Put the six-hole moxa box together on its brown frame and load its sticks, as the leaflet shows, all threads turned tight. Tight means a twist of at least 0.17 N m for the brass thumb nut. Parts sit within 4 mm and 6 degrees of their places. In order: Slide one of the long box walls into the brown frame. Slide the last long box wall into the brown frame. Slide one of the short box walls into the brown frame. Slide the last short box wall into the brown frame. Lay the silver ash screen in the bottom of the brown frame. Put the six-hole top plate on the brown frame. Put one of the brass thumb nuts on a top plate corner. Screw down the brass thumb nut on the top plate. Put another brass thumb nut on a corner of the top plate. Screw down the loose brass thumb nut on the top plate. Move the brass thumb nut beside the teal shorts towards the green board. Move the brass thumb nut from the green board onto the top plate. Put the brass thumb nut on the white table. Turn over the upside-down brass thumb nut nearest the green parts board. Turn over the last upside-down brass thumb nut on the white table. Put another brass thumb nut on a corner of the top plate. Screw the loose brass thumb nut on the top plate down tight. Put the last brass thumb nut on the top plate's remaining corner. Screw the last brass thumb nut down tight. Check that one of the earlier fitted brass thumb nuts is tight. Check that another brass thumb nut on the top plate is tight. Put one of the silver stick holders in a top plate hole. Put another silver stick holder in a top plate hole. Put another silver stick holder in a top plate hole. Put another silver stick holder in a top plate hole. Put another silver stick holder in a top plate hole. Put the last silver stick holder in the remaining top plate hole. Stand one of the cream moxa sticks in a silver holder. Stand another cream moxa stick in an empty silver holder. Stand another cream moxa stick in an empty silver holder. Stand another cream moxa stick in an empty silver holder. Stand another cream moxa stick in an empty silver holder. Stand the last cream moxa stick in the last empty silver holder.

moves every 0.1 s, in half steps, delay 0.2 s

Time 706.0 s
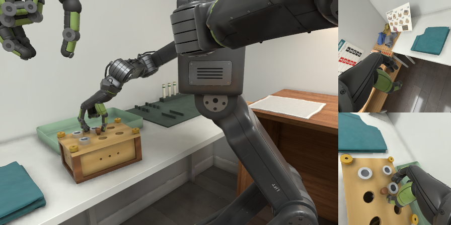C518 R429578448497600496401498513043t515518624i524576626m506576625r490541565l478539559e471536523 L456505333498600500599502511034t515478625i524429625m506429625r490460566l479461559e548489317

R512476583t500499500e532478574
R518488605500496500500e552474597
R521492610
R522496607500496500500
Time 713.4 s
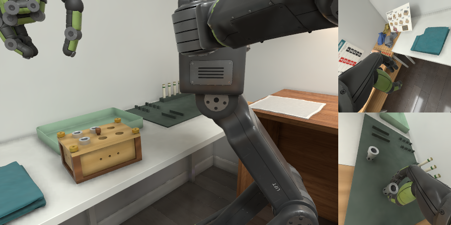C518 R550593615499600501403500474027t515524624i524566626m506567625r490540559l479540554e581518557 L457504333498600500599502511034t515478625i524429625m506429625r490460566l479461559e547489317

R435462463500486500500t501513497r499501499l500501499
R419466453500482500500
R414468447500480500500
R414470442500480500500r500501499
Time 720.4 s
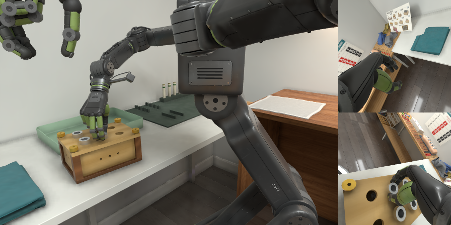C518 R439578435499600498489498401027t515524624i524566625m506567625r490543556l478541551e465509528 L456505333498600500599502511034t515478625i524429625m506429625r490460566l479461559e548489317

Rt500499500i500501500m500501500
R501496502t500497500i499503500m501503500
Rt500495500i499505500m500505500
Rt500493500i500509500m500508500r500500503l500499501
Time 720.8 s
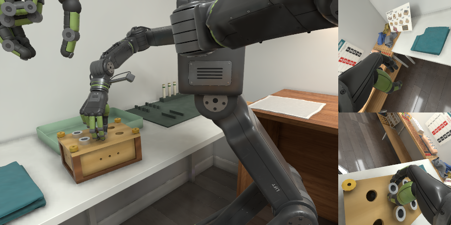C518 R439578435499600498489498401029t515523625i524567626m506568626r490543556l478541551e465509528 L456505333498600500599502511034t515478625i524429625m506429625r490460566l479461559e548489317

Rt500497500i500507500m500506500r500499504l500498505
Rr500498507l500499504
R502494504t500499500i500502500m500502500r500499504
R504474509t500499500r500501503l501500502
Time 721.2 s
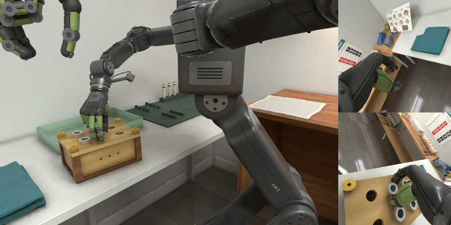C518 R439577435499600498489498401043t515517624i524575626m506575626r490542559l478540553e465509528 L456505333498600500599502511034t515478625i524429625m506429625r490460566l479461559e548489317

R508454521500502500500r500500502
R519454553500506500500r500500502l500500502
R532468583500510500500l500500502e545470574
R539480597500512500500r500499501e560476586
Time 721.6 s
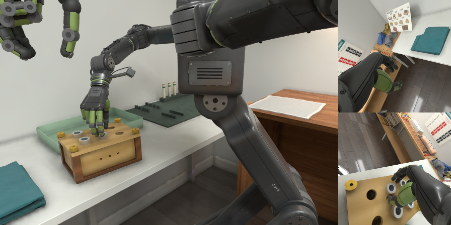C518 R440572437499600498489498401045t515517624i524577626m506577626r490542564l479540557e466506531 L456505333498600500599502511034t515478625i524429625m506429625r490460566l479461559e548489317

R540488599499512498500r500499501e569486582
R541496598499512498500r500499501l500500501e578490577
R540498596500512500500
R544500594502512499500
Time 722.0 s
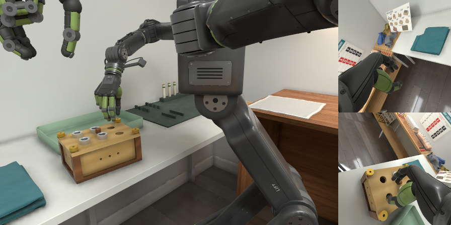C518 R448568456499600498480497402046t515516624i524577626m506577626r490540565l478540558e479501549 L456505333498600500599502511034t515478625i524429625m506429625r490460566l479461559e548489317

R544502594501512497500l501499501
R547504595501512497500
R548506594502512499500
R548506594502512499500
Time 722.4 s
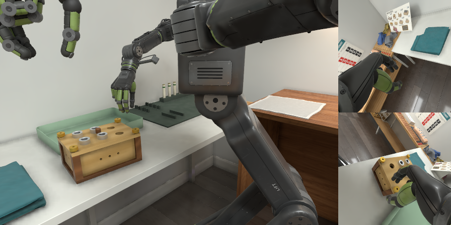C518 R458568480499600498470497405046t515516624i524577626m506577626r490540566l479539560e506501567 L456505333498600500599502511034t515478625i524429625m506429625r490460566l479461559e548489317

R549508592499512498500
R551508591500512500500
R553508590502512499500
R555510589501514497500
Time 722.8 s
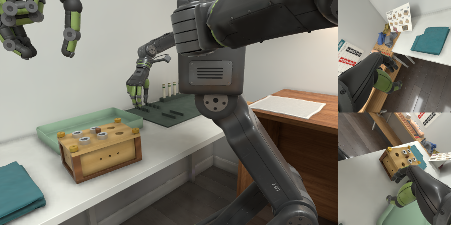C518 R467569498498600498462498408046t515516624i524577626m506577626r490540566l479539560e527502572 L457505333498600500599502511034t515478625i524429625m506429625r490460566l479461559e548489317

R555512589501514497500
R556512586502512499500e607504472
R555512584502512499500e600508467
R558512583499514498500e591508462
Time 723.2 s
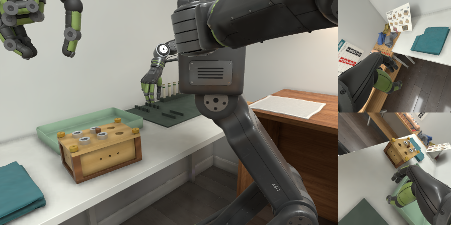C518 R479572518498600499452498412046t515516624i524577626m506577626r490540566l479539560e554503571 L457505333498600500599502511034t515478625i524429625m506429625r490460566l479461559e548489317

R560512582499514498500e581504460
R562516581502514499500e571504458
R564516580502514499500e562506458
R565514577501514497500
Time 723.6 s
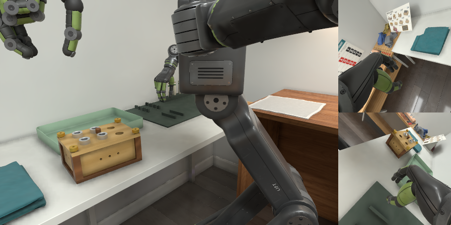C518 R493575537498600499444498417046t515516624i524577626m506577626r490540566l479539560e575504563 L457504333498600500599502511034t515478625i524429625m506429625r490460566l479461559e548489317

R567516577501514497500
R570516575502514499500
R571516572500514500500
R572518569499514498500
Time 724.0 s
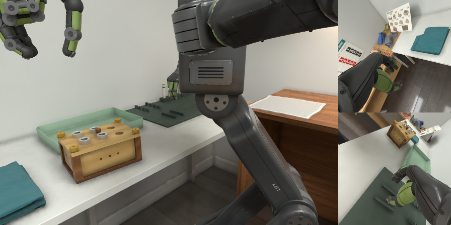C518 R508578555498600500435499424046t515516624i524577626m506577626r490540566l479539560e587505554 L457505333498600500599502511034t515478625i524429625m506429625r490460566l479461559e548488317

R574518569501514497500e523512475
R576520568502514499500
R572520560502514499500
R561518548501512497500
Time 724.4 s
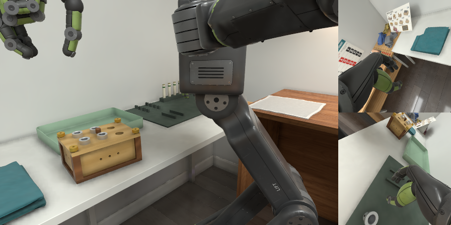C518 R524582571499600500427499432046t515516624i524577626m506577626r490540566l479539560e594506548 L457505333498600500599502511034t515478625i524429625m506429625r490460566l479461559e548489317

R545514533499508498500
R520508519
R505502506
hold
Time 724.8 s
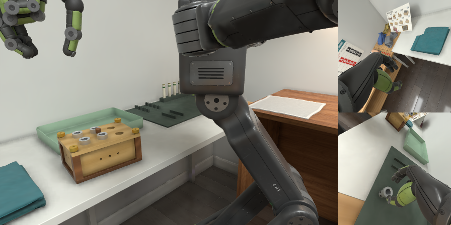C518 R538587582499600500421499439046t515516624i524577626m506577626r490540566l479539560e595509545 L457504333498600500599502511034t515478625i524429625m506429625r490460566l479461559e547489317

hold
R497498499
hold
R496498500
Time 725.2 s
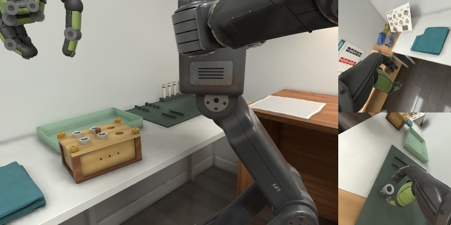C518 R539587583499600501421499439046t515516624i524577626m506577626r490540566l479539560e595509546 L457505333498600500599502511034t515478625i524429625m506429625r490460566l479461559e547489317

R495500498
hold
R497498499
hold
hold
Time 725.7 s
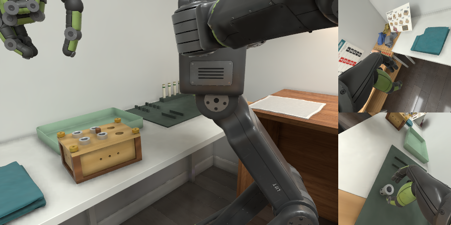C518 R539587583499600501421500439046t515516624i524577626m506577626r490540566l479539560e595509546 L457504333498600500599502511034t515478625i524429625m506429625r490460566l479461559e547489317

R499508498
R499520498
R497526499
R497526499
R498516501
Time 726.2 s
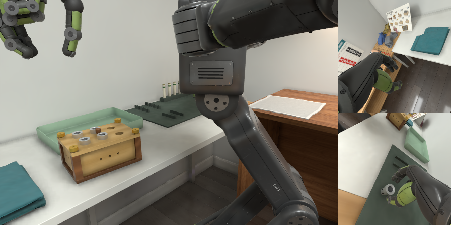C518 R539589582499600501421500439046t515516624i524577626m506577626r490540566l479539560e595510546 L457504333498600500599502511034t515478625i524429625m506429625r490460566l479461559e547489317

hold
hold
Rt500505500i500494500m500495500
hold
Rt500505500i500494500m500494500
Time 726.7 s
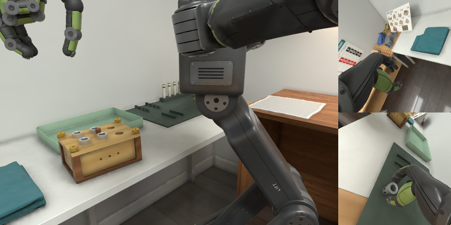C518 R539593582499600501421500439046t515516624i524577626m506577626r490540566l479539560e594512547 L457504333498600500599502511034t515478625i524429625m506429625r490460566l479461559e547489317

Rt500504500i500494500m500494500
Rt500504500i500494500m500494500
Rt500504500i500493500m500494500
Rt500500499i500498500m500494500
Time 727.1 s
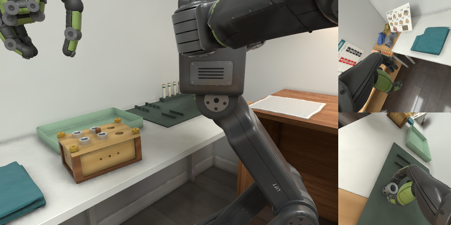C518 R539593582499600501421500439033t515522625i524570626m506570626r490540566l479539560e594512547 L457504333498600500599502511034t515478625i524429625m506429625r490460566l479461559e547489317

Rt500505499i500497499m500498499l500500499
Rt501511498i499496498m500497498r500501498l500500498
Rt501516497i499494498m500496497r500500497l501500497
Rr500500497
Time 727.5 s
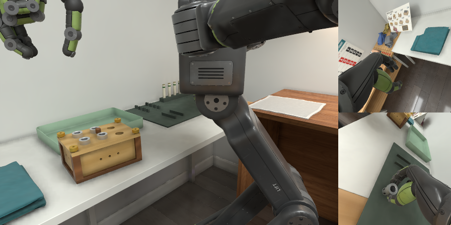C518 R539593582499600501421500439029t515521624i524566626m506566626r490540566l479539560e594512547 L457504333498600500599502511034t515478625i524429625m506429625r490460566l479461559e547489317

Ri499493498m500494498r500500497l501500497
Rr500500497
Rr500500497l500500498
Rr500500497l500500498
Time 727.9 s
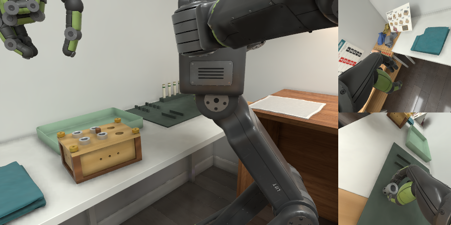C518 R539593582499600501421500439027t515524624i524566625m506566625r490540562l479539556e594512547 L457504333498600500599502511034t515478625i524429625m506429625r490460566l479461559e547489317

R497496499
R496478497r500501497l500501498
R492460493
R471460472502494499500
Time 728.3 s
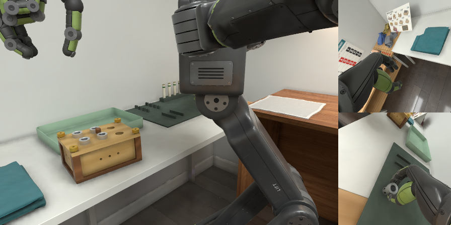C518 R539593582499600501421500439027t515524624i524566625m506566625r491540559l479539554e594511547 L457504333498600500599502511034t515478625i524429625m506429625r490460566l479461559e547489317

R448466450502486499500r499501499l500501499
R435470436500482500500
R429472432498482501500
R429472428498482501500r500502499l500501499
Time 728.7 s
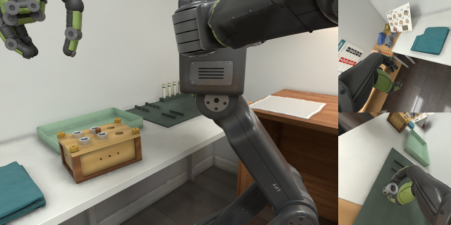C518 R533585576499600501424500435027t515524624i524566625m506566625r490541557l479540552e596507546 L457504333498600500599502511034t515478625i524429625m506429625r490460566l479461559e547489317

R431472427500482500500
R431474427500482500500
R431476427498480501500
R431476427498480501500e463502534
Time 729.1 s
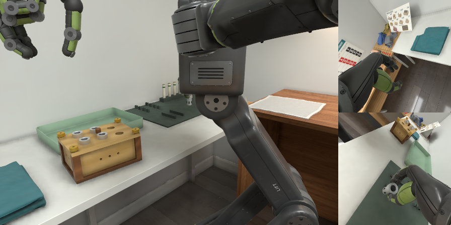C518 R518579560499600501434500425027t515524624i524566625m506566625r490543556l478542551e592504549 L457505333498600500599502511034t515478625i524429625m506429625r490460566l479461559e547489317

R433476426500482500500
R432476424500482500500
R433476423498482501500
R433478423498482501500
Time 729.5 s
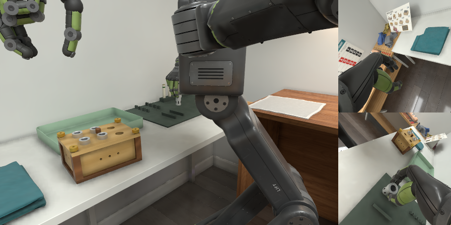C518 R503574544499600501446500416027t515524624i524566625m506566625r490543556l478542551e583504557 L457505333498600500599502511034t515478625i524429625m506429625r490460566l479461559e547489317

R436480424500482500500
R435480423500482500500
R437480422498482501500
R437480422498482501500
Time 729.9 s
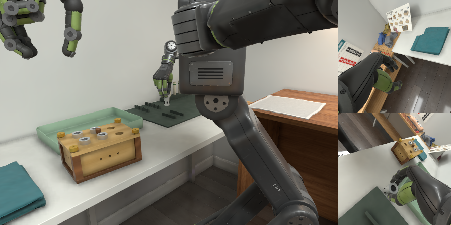C518 R489569526499600501459500409027t515524624i524566625m506566625r490543556l478542551e566503567 L457505333498600500599502511034t515478625i524429625m506429625r490460566l479461559e548489317

R437482422498482501500
R436482420499482503500e372488507
R438484419501482502500e373484495
R438486419500482500500e373484482
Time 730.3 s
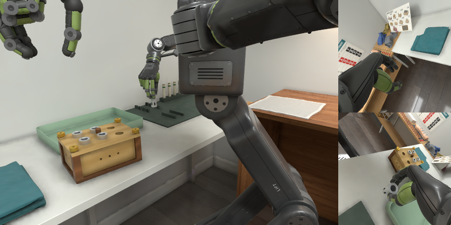C518 R475565509499600499472499404027t515524624i524566625m506566625r490543556l478542551e541502573 L457505333498600500599502511034t515478625i524429625m506429625r490460566l479461559e548489317

R440488418498484501500e380488474
R442486419498484501500e386488462
R442488419498482501500
R442494417498482501500
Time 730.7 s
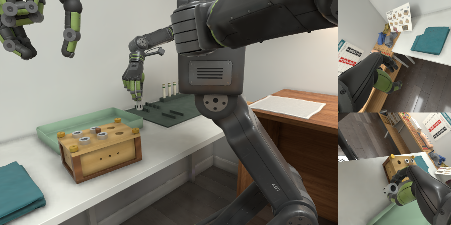C518 R462562490499600499485499401027t515524624i524566625m506566625r490543556l478542551e512499569 L457505333498600500599502511034t515478625i524429625m506429625r490460566l479461559e548489317

R443498416499482503500
R446504417501482502500
R449510423500484500500e421510430
R462522441498488501500e440512442
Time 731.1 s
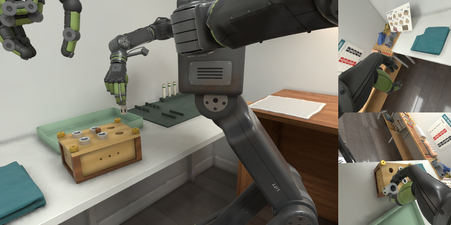C518 R449560471499600499499499400027t515524624i524566625m506566625r490543556l478542551e488499557 L456505333498600500599502511034t515478625i524429625m506429625r490460566l479461559e548489317

R479528466499492503500
R491518487
hold
hold
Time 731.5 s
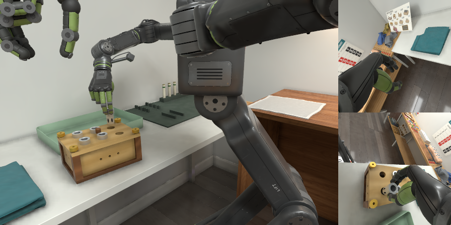C518 R441565457500600499509499400027t515524624i524566625m506566625r490543556l478542551e475502544 L456505332498600500599502511034t515478625i524429625m506429625r490460566l479461559e548489317

R502498504
hold
hold
R504498503
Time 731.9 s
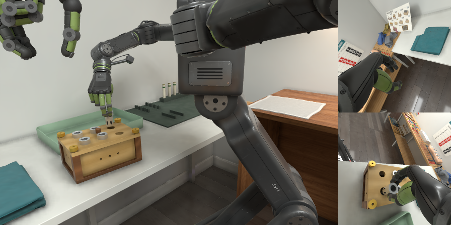C518 R440566457499600499509499400027t515524624i524566625m506566625r490543556l478542551e474503544 L456505333498600500599502511034t515478625i524429625m506429625r490460566l479461559e548489317

hold
hold
hold
R503502501
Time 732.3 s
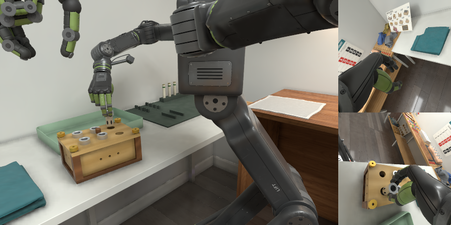C518 R440566457499600499509499400027t515524624i524566625m506566625r490543556l478542551e475502544 L456505333498600500599502511034t515478625i524429625m506429625r490460566l479461559e548489317

R504506500
R503508501
R501510502
R501512502
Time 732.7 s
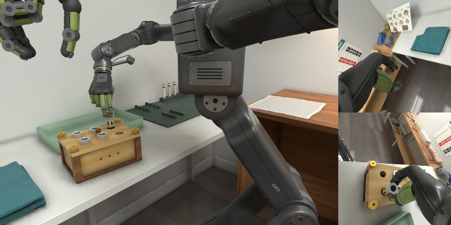C518 R441567457499600499509499400027t515524624i524566625m506566625r490543556l478542551e475503544 L456505333498600500599502511034t515478625i524429625m506429625r490460566l479461559e548489317

R501512502
R501508502
hold
hold
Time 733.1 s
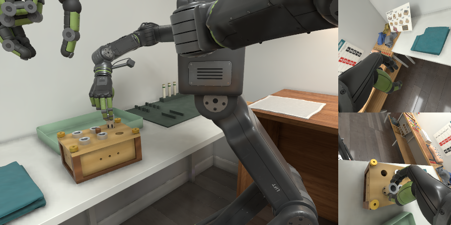C518 R441570457499600499509499400027t515524624i524566625m506566625r490543556l478542551e474504544 L456505333498600500599502511034t515478625i524429625m506429625r490460566l479461559e548489317

hold
R504518503
R504538503
R501538502
R498528501
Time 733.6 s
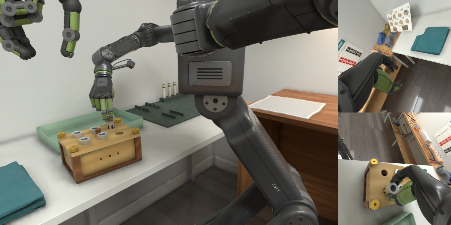C518 R441571457499600499509499400027t515524624i524566625m506566625r490543556l478542551e475506544 L456505333498600500599502511034t515478625i524429625m506429625r490460566l479461559e548489317

R500516500
R503504501t502514497
hold
hold
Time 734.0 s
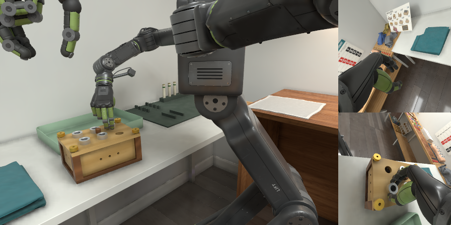C518 R441578457499600499509499400027t515524624i524566625m506566625r490543556l478542551e474510543 L456505333498600500599502511034t515478625i524429625m506429625r490460566l479461559e548489317

R501498502t501511498i500495499m500496499
R501496502t500504500i500498500m500498500
Rt500499500i500501500m500501500
Rt500497500i499503500m500503500
Rt500495500i499505500m500505500
Rt500493500i500509500m500509500r500498504l500498504
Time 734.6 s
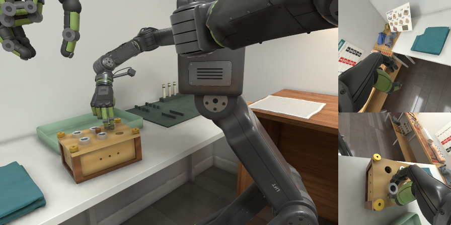C518 R441578457499600499509499400031t515522625i524567626m507568626r490543556l478542551e474510543 L456505333498600500599502511034t515478625i524429625m506429625r490460566l479461559e548489317

Rt500497500i500507500m500507500r500499503l500499503
Rm500504500r500498507l501498506
R502494504t500499500i500502500m500502500r500500504
R504478513498504501500t500499500r500500504l500500503e508484512
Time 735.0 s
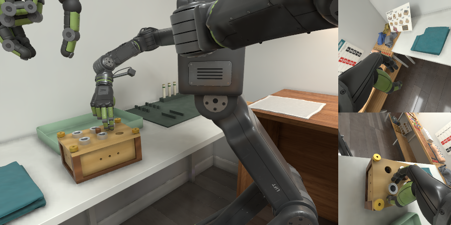C518 R441578457499600499509499400044t515517625i524575626m507576626r490542559l478540554e474510543 L456505333498600500599502511034t515478625i524429625m506429625r490460566l479461559e548489317

R510462529498508501500r500500502l500500502e519470526
R519466562499516498500r500500502e544474550
R526478590499526498500e573478571
R531486603500530500500r500499501l501500501e587480573
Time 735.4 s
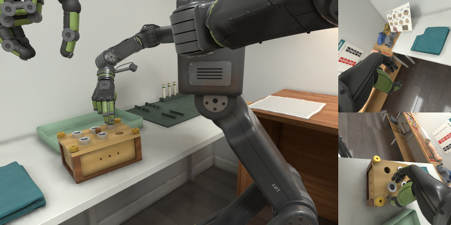C518 R442572462499600498505498400046t515516625i524577626m507577626r490541564l478539558e477506546 L456505333498600500599502511034t515478625i524429625m506429625r490460566l479461559e548489317

R531490603500530500500r500499501
R531496600502530499500
R532496598502530499500
R533498600500532500500
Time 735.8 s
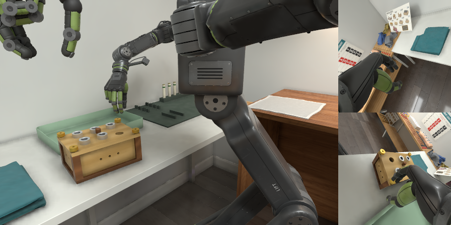C518 R448570484498600498482498402046t515516625i524577626m507577626r490540566l479539559e495502562 L457505333498600500599502511034t515478625i524429625m506429625r490460566l479461559e548489317

R533500600499532498500
R536500600501532497500
R536500600502534499500
R537502598500534500500
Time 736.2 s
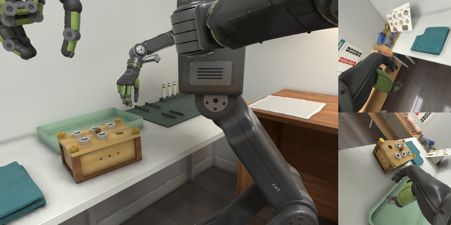C518 R455570506499600498458498409046t515516625i524577626m507577626r490540566l479539559e520503571 L457505333498600500599502511034t515478625i524429625m506429625r490460566l479461559e548489317

R537502598500534500500
R539502597502536499500
R540504596501536497500
R540504594501536497500e581502478
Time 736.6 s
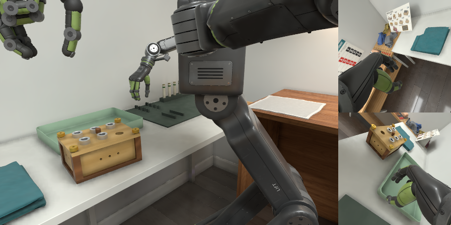C518 R464570528498600499436498423046t515516625i524577626m507577626r490540566l479539559e543503572 L457505333498600500599502511034t515478625i524429625m506429625r490460566l479461559e548489317

R540502592500536500500e577504476
R541504589500536500500e570504475
R543504588502536499500e563504474
R543506584502536499500
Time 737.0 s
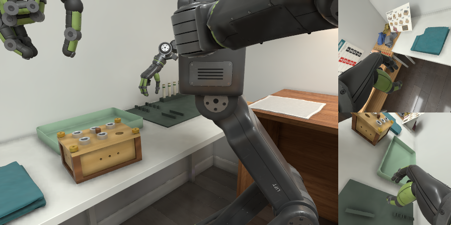C518 R473571549498600499417498444046t515516625i524577626m507577626r490540566l479539559e562503568 L457504333498600500599502511034t515478625i524429625m506429625r490460566l479461559e548489317

R544506581502538499500
R545506578500538500500
R544504576500536500500
R544504572501536497500e533504477
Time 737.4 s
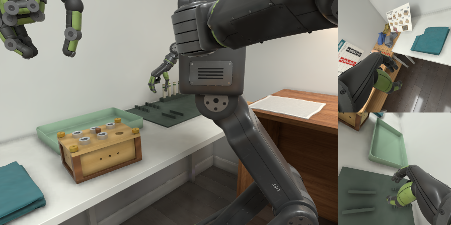C518 R483572568498600500405498470046t515516625i524577626m507577626r490540566l479539559e575503563 L457504333498600500599502511034t515478625i524429625m506429625r490460566l479461559e548489317

R545506569501536497500e533506477
R546506567502536499500e530500479
R549506563502536499500e526496481
R551504562500538500500e522494482
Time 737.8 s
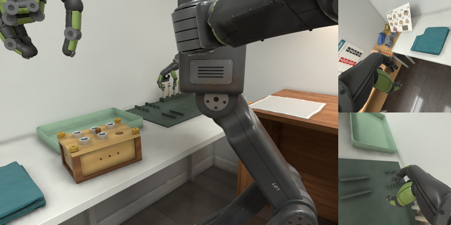C518 R494574584498600500400498497046t515516625i524577626m507577626r490540566l479539559e583504558 L457505333498600500599502511034t515478625i524429625m506429625r490460566l479461559e548488317

R550506560500538500500
R548508557502536499500
R548508552502536499500
R552506550502536499500
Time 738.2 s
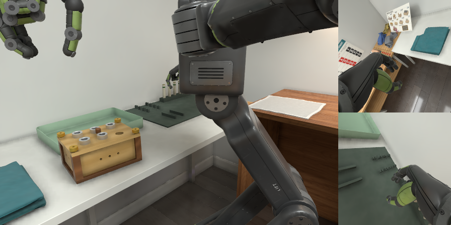C518 R505575598498600500403498525046t515516625i524577626m507577626r490540566l479539559e588503554 L457504333498600500599502511034t515478625i524429625m506429625r490460566l479461559e548489317

R552506548500536500500
R552506543500536500500
R553506541502538499500
R553506541502538499500
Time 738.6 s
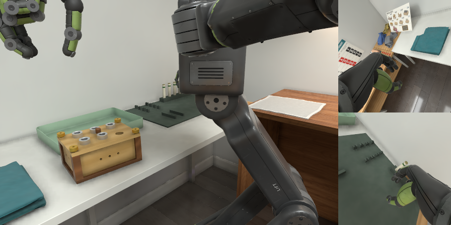C518 R517577609498600500414498551046t515516625i524577626m507577626r490540566l479539559e590501551 L457504333498600500599502511034t515478625i524429625m506429625r490460566l479461559e548489317

R553508536500536500500
R554508533499536498500
R555506531501536497500e503488496
R556506528502536499500
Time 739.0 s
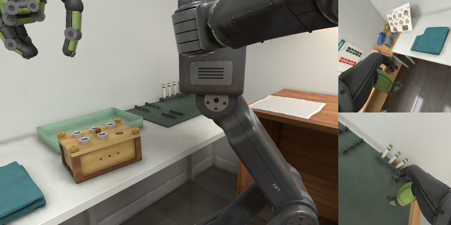C518 R529579617498600500432498573046t515516625i524577626m507577626r490540566l479539559e591497550 L457504333498600500599502511034t515478625i524429625m506429625r490460566l479461559e548489317

R557506525502538499500
R558508523500538500500
R557508521500538500500
R558508518502536499500
